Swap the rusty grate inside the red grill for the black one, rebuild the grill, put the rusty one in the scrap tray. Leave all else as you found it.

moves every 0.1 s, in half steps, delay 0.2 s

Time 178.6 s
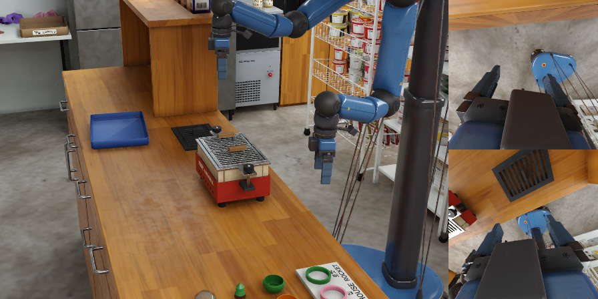C524 R497650756500600500496500600094e562615795 L574705670500600500496500600094e631664724

hold
B500503502
B501510506
B501520512
B502530518
B502538524
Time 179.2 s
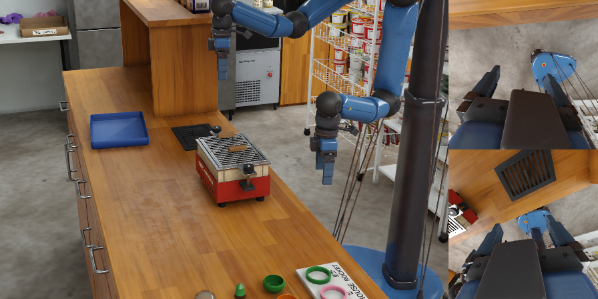C524 R498649750500600499494501600094e562615789 L576704666500600499494501600094e632664719

B503545528
B503550531
B502552532
B502553533
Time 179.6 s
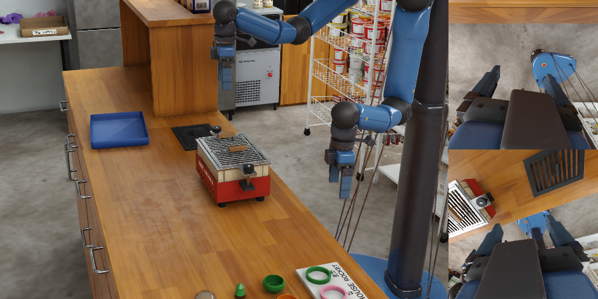C524 R500650722500600500487500599094e562615771 L585705643500600500487500599094e635664705

B502552533
B502549531
B502544528
B502538524
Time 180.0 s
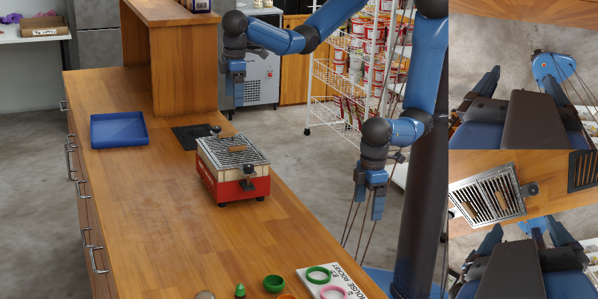C524 R508650683500600500477500597094e564615738 L600705614500600500477500597094e644664680

B502530519
B502521514
R498498511 B501512508
hold
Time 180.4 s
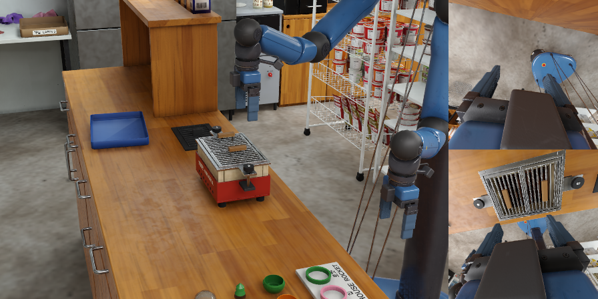C524 R515650656500600501470499596094e568615714 L612705594500600501471499596094e652664662

hold
hold
hold
hold
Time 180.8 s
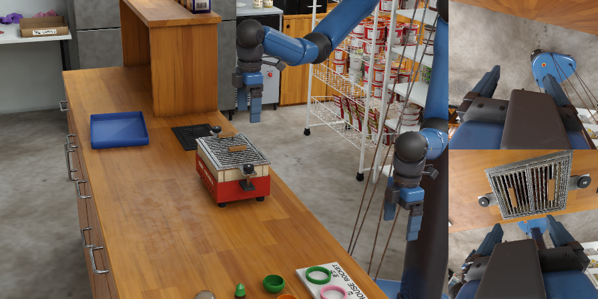C524 R516650655500600500470500595094e569615710 L613705593500600500470500595094e653664659

hold
R498502503500512500460 L486490501497514505460 B500500500
R491506515500526500460 L464474509492530509460
R484512530500542500460 L440458518486548512460
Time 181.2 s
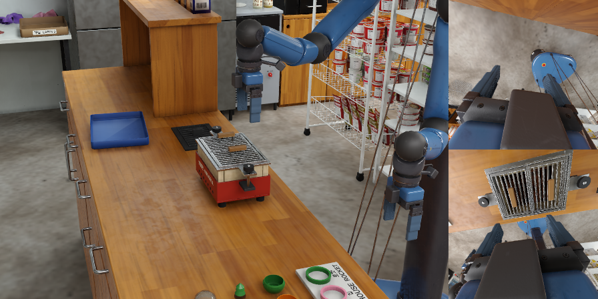C524 R516650655500600500471500596094e569615710 L613705592499600500471500596094e653664659

R480514537500556500460 L421446523479564516500
R475518541500568500471 L412440522474574517500
R475520541500574500500 L411438521470576515462
R474520543500578500500 L411440521468574511500
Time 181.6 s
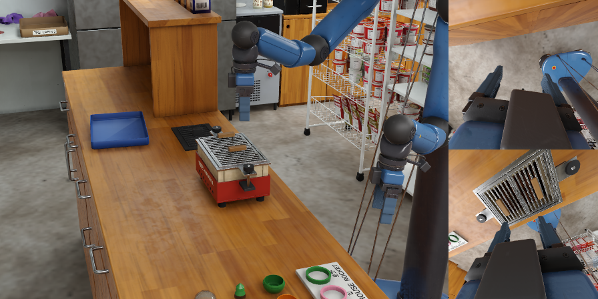C524 R513652661500600500506500600054e568617713 L598695596487599490511512599077e653664661

R474520543500578500500 L409440520466574510500
R473518545500578500500 L407444524467574501500
R472518546500580500500 L405452527469572493500
R471516548500580500500 L403464531477572484500
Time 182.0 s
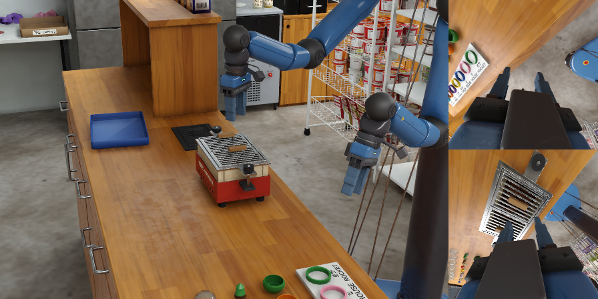C524 R506657672500600500566500575047e565622720 L576680602469592477565538566054e649664659

R470514547500578500500 L402474532482572475500
R471516545502578501500 L402482532488574470500
R472516546502580501500 L403488533493574468500
R473514545500578500500 L402488535498574468500
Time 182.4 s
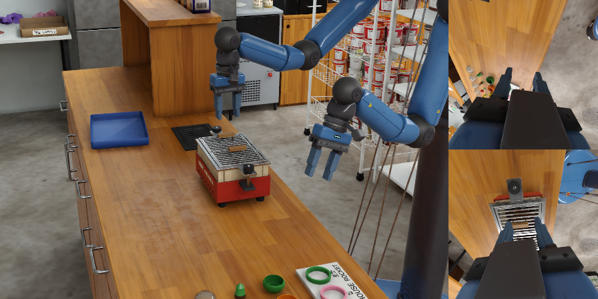C524 R500661683500600500597500524047e563625726 L554674609473594480594530515046e631659653

R474512543500576500500 L404486536501576470500
R480516537500570500500 L404486536503576472500
R485520529500564500500 L405486534505574475500
R492522518500554500500 L413486532508570479500
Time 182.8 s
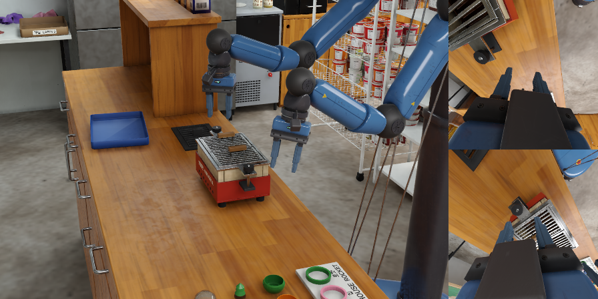C524 R495664691500600500596500473047e561626730 L536672616486598490594510467046e613651649

R495522509500542500500 L426490526507560484500
R499520502502526501500 L450498517506542490500
R502514501502510501500 L474506508505522496500
R503506499499502502500 L491506504503508499500
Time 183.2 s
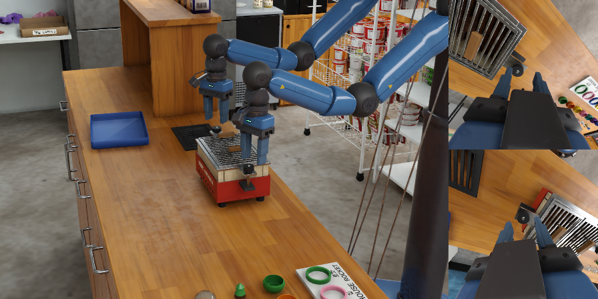C524 R493669694501600500580499440047e561627733 L517670623499600498568499427046e593635646

R503502499
R503500499500500500500 L500500500
hold
hold
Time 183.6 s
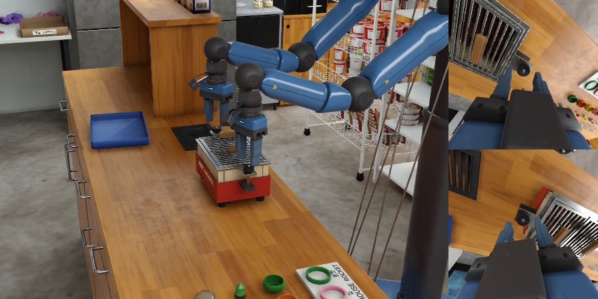C524 R493671694500600500579500438047e561628733 L515671623500600500563500422046e589631646

L500500500500502500500
hold
hold
hold
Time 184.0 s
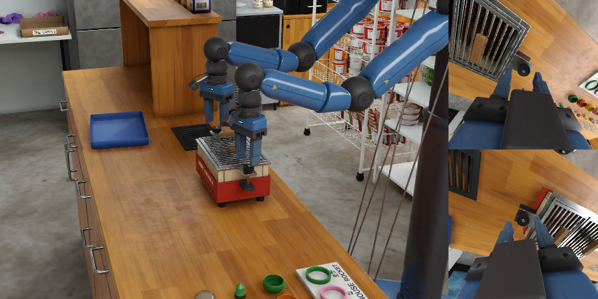C524 R493671694500600500579500438047e561628733 L515671623500600500562500422046e589631646

hold
L502498501
R502498501
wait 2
R501512503 L504514500
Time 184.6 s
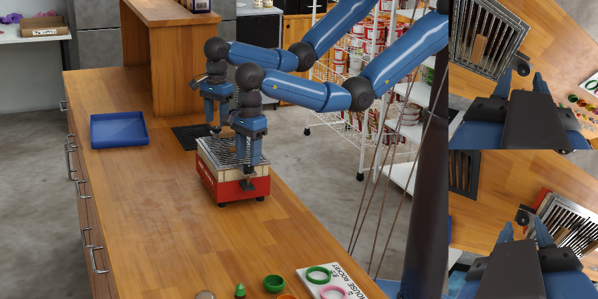C524 R493671694500600500579500438047e561628733 L515671624500600500562500422046e589631646

R501526503 L506526501500498500500
R501532503 L504530500
R502528501 L500526500
R500516500 L500516500
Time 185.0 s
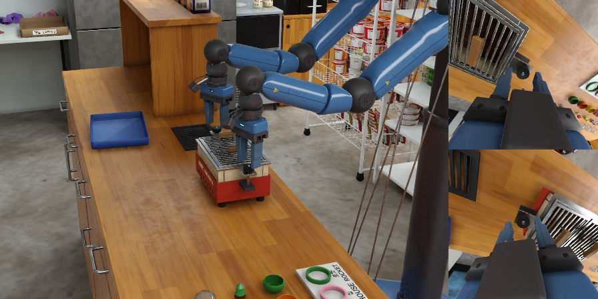C524 R493674694500600500579500438047e562629733 L516674624500600500563500422046e591632646

L500506500
hold
hold
R502500501500500500460 L502498501499500502460
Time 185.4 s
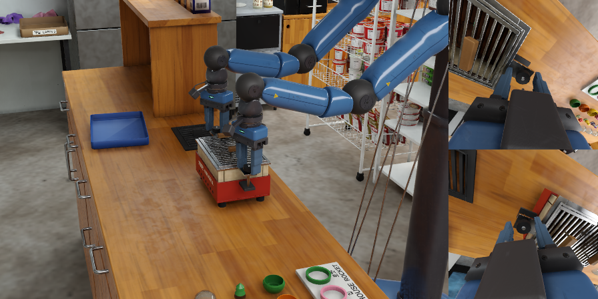C524 R493677695500600500579500438047e562630734 L516677624500600500563500422046e591633646

R502500501500500500460 L500498500499500502460
R500500500500500500460 L500498500500500500460
R500498500500500500460 L500498500500500500462
R500498500500500500469
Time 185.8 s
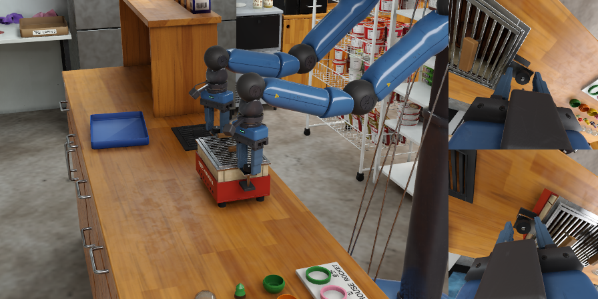C524 R494677695500600500579500438046e562630734 L516677624500600500563500422038e591633647

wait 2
R500498500500498500500 L503500499500498500500
R500498500500494500500 L503500499500494500500
R500498500500484500500 L503500499500484500500
R500498500500466500500 L503500499500466500500
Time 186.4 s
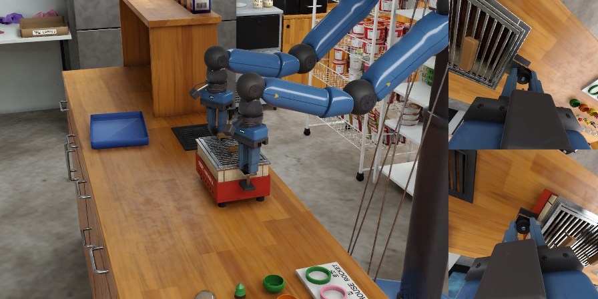C524 R494677695500600500579500438028e562630734 L516677624500600500563500423027e591633647

R500498500500430500500 L500500500500428500500
R500498500500396500500 L501500498500396500500
R500498500500382500500 L503498499500382500500
R500498500500380500500 L503498499500380500500
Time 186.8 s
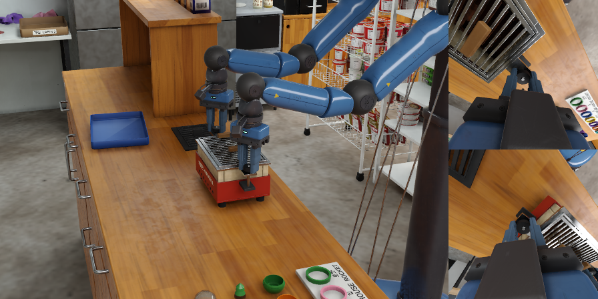C524 R493677695500600500596500472028e562630734 L516677624500600500588500452027e591633647

R503498499500380500500 L503498499500380500500
R503498499500382500500 L503498499500382500500
R503498499500382500500 L503498499500382500500
R503498499500382500500 L503498499500382500500
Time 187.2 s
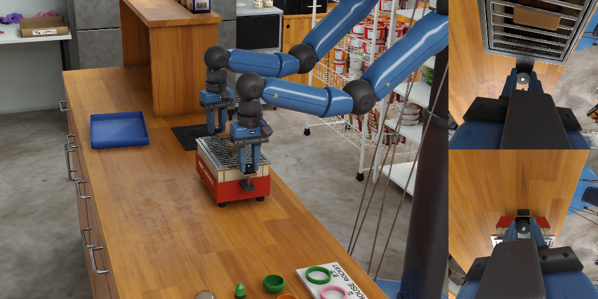C524 R493677695500600500581500558028e562630734 L516677624500600500592500539027e591633647

R503498499500380500500 L503498499500380500500
R503498499500380500500 L503498499500382500500
R503496502500382500500 L503498499499382502500
R503496502500382500500 L503498499499380502500
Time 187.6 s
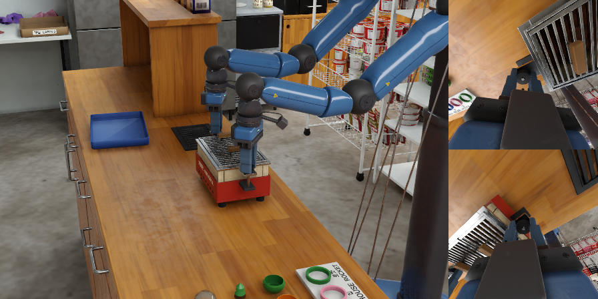C524 R493677694500600500494500600028e562630734 L516677624500600500517500599027e591633646

R503496502500382500500 L504498500499380502500
R503496502500382500500 L504498500499382502500
R503496502500380500500 L504498500499382502500
R503496502500382500500 L504498500499382502500
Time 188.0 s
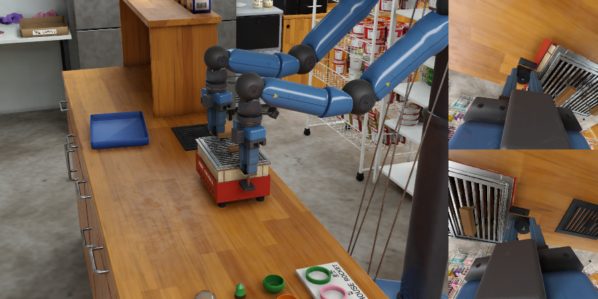C524 R493677694500600500426500567028e562630734 L516677623500600500442500581027e591633646

R502496504500382500500 L504498500500382500500
R502496504500382500500 L503498502500382500500
R501496503502382501500 L502498501498380499500
R501496503502380501500 L502498501500380500500
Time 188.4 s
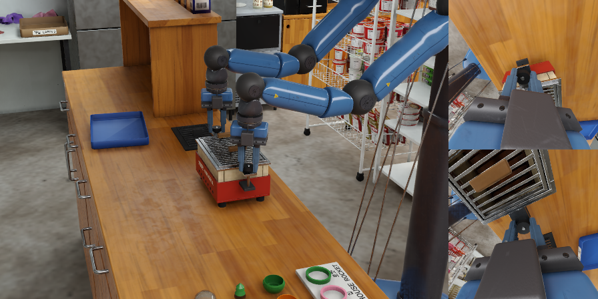C524 R493677694500600499401500484028e562630734 L516677623500600501400500506027e591633646

R501496503500380500500 L502498501500382500500
R501496503500382500500 L502498501498382499500
R501496503502382501500 L502498501500380500500
R499496502500390500500 L502498501500388500500
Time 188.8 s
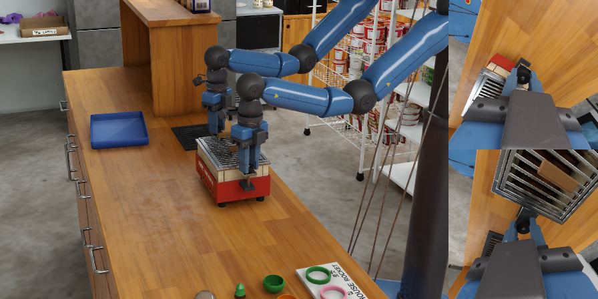C524 R494677694500600500451500413028e562630734 L516677623500600500433500426027e591633646

R499496502500430500500 L502498501500430500500
hold
hold
L502498501500500500500
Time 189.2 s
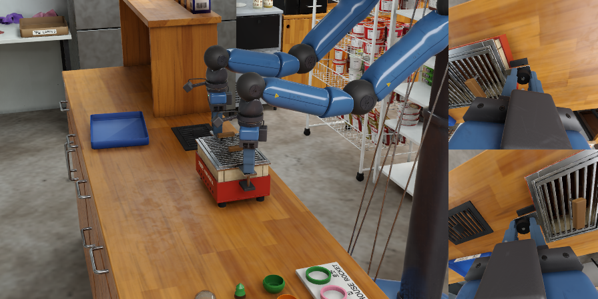C524 R494677694501600500513500401028e562630734 L516677623500600500491500400027e591633646

R499496502499500502510 L502498501500500500510
R499496502499502502508 L502498501500502500509
R499496502500506500500 L502498501500506500500
R499496502500518500500 L502498501500516500500
R500496500500534500500 L502498501500532500500
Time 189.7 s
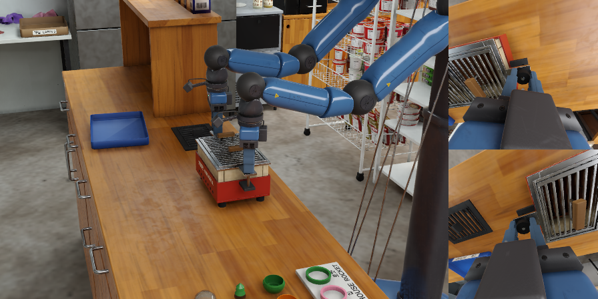C524 R494677694500600500513500401028e562630734 L516677623500600500491500400027e591633646

R502500501500568500500 L500498500500568500500
R502500501500600500500 L500500500500602500500
R502500501500616500500 L500500500500616500500
R501500498500618500500 L502500501500618500500
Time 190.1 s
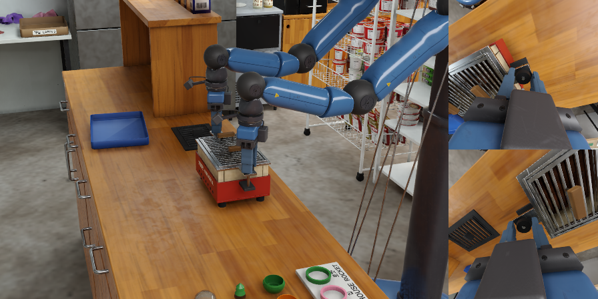C524 R493677695500600500484500401036e562629734 L516677624500600500463500407036e591633646

R501500498500618500500 L502498501500618500500
R502500501500618500500 L502498501500618500500
R502500501500618500500 L500500500500618500500
R500498500500620500500 L500500500500618500500
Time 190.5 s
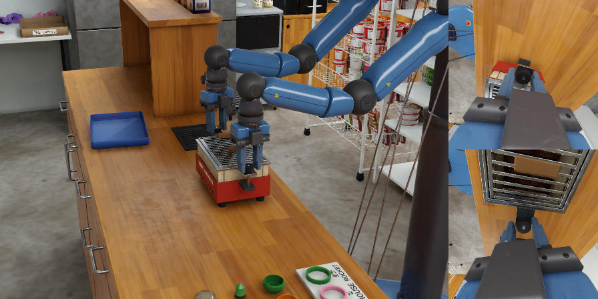C524 R493677694500600500414500450036e562630734 L516677624500600500405500470036e591633646

R500498500500620500500 L500498500500618500500
R500500500500618500500 L501498498500618500500
R500500500500618500500 L501500498500620500500
R501498498500618500500 L502500501500618500500
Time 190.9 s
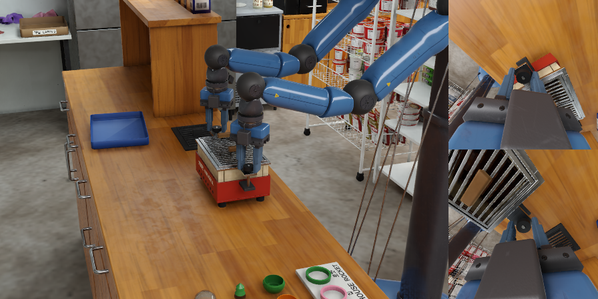C524 R494677695500600500411500546036e563630734 L516677624500600500423500564036e591633646

R503498499500618500500 L502498501500618500500
R502500501500618500500 L500500500500618500500
R500500500498618499500 L500500500499618502500
R500500500498618499500 L500500500499618502500
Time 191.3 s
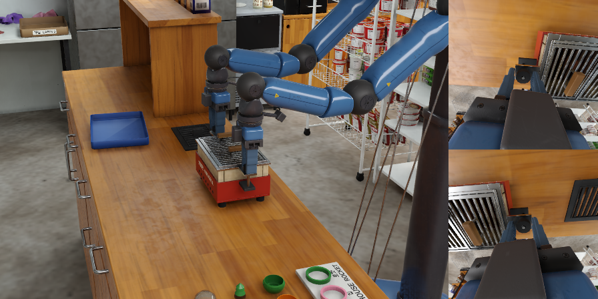C524 R494677694500600500470500595036e563630734 L516677623500600500491500600036e591633646

R500500500500620500500 L502500501498620499500
R502500501500620500500 L502498501498620499500
R500498500500618500500 L500498500500618500500
R500498500500618500500 L500500500500618500500
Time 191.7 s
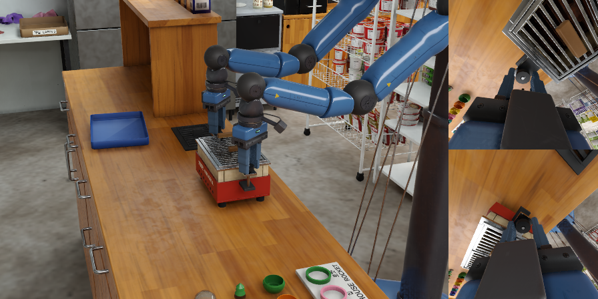C524 R494677694500600500556500583036e562630734 L516677623500600500573500569036e591633646

R500498500500618500500 L500500500500618500500
R502500501500618500500 L502500501500618500500
R502500501500618500500 L500498500500618500500
R502500501500610500500 L500498500500610500500
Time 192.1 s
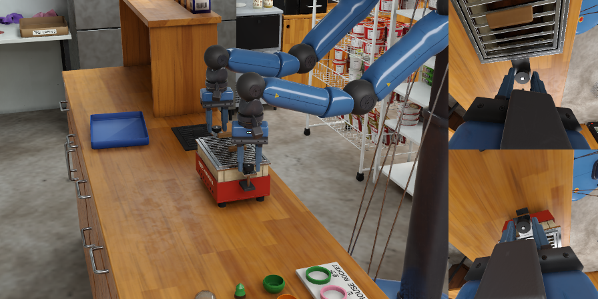C524 R494677694500600500600500497036e562630734 L516677623500600500597500475036e591633646

R500500500500570500500 L500500500500570500500
L502500501
R500498500
hold
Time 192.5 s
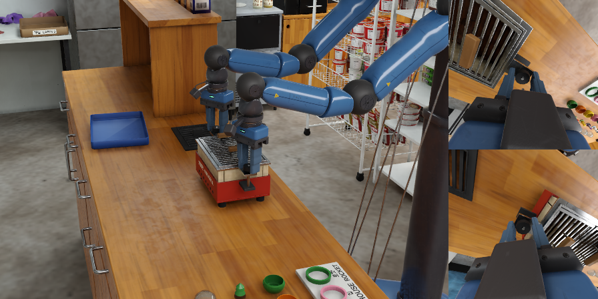C524 R494677694500600500579500439036e562630734 L516677623500600500564500423036e591633646

R502500501500500500464 L500500500500500500464
R502500501500498500500 L500500500500498500500
R500498500500494500500 L500498500500494500500
R500498500500484500500 L502498501500484500500
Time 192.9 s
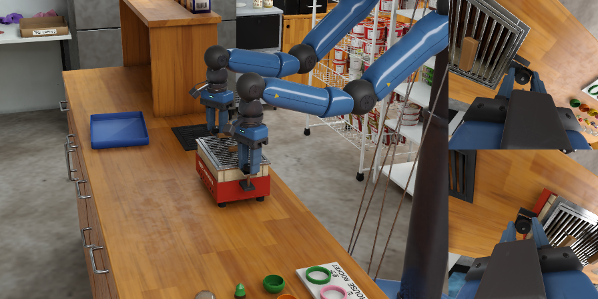C524 R494677695500600500578500438036e562630734 L516677623500600500563500422036e591633646

R500498500500468500500 L503498499500468500500
R500498500500432500500 L503498499500432500500
R500498500499398502500 L503498499500398500500
R501498498500384500500 L503498499500384500500
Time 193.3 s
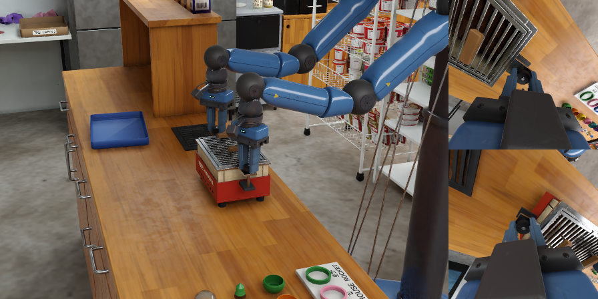C524 R493677695500600500593500463028e562630734 L516677624500600500582500443027e591633646

R501498498500382500500 L503498499500380500500
R503498499499382502500 L503498499500380500500
R503498499500382500500 L503498499500382500500
R503498499500380500500 L503498499500382500500
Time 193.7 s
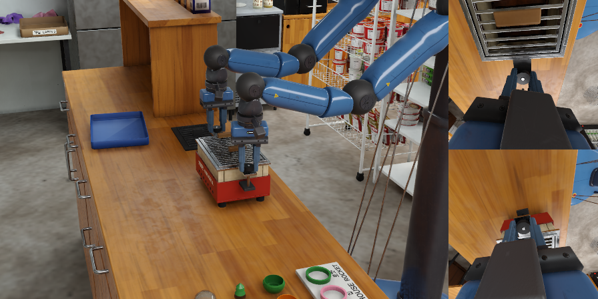C524 R493677695500600500592500538028e562630734 L516677624500600500598500517027e591633646

R503498499500380500500 L503498499500380500500
R504498500500382500500 L503498499500380500500
R504498500500382500500 L503498499500382500500
R504498500500380500500 L504498500500382500500
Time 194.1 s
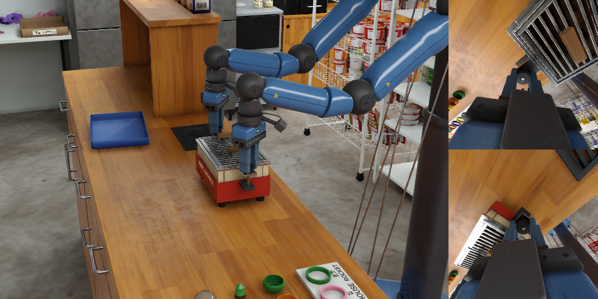C524 R493677694500600500517500599028e562630734 L516677624500600500538500593027e591633646

R504498500500382500500 L504498500500382500500
R504496500500382500500 L504498500500382500500
R503496502500382500500 L504498500500382500500
R503496502500382500500 L504496500500380500500
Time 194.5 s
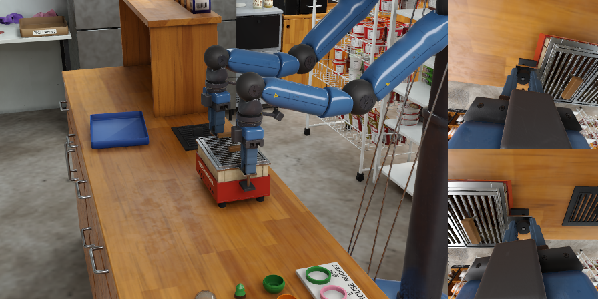C524 R493677694500600500442500582028e562630734 L516677623500600500462500592027e591633646

R503496502500382500500 L504496500500380500500
R502496504500380500500 L504496500500382500500
R502496504500380500500 L504496500500382500500
R502496504502382501500 L503496502500380500500
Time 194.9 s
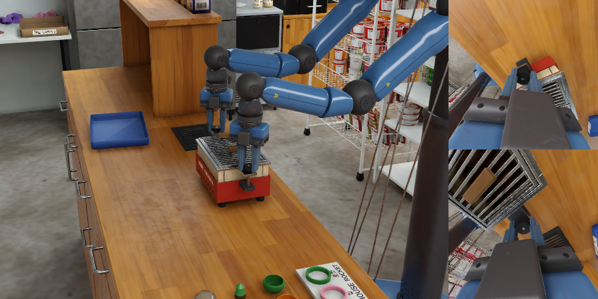C524 R493677694500600500400500506028e562630734 L516677623500600500404500528027e591633646

R502496504502382501500 L503496502500380500500
R501496503500382500500 L503496502500382500500
R501496503500382500500 L502496501500382500500
R501496503502382501500 L502496501500382500500
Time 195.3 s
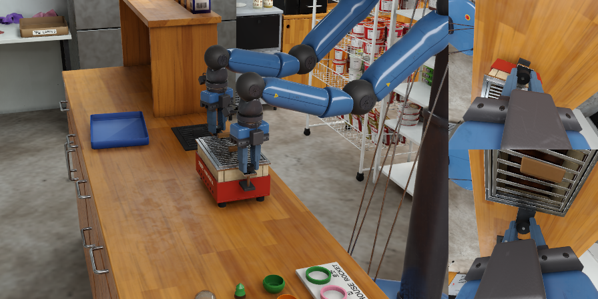C524 R494677694500600500433500426028e563630734 L516677623500600500418500442027e591633646

R501496503502388501500 L502496501500390500500
R499496502500430500500 L502496501500430500500
R499496502500476500500
L502496501500496500500
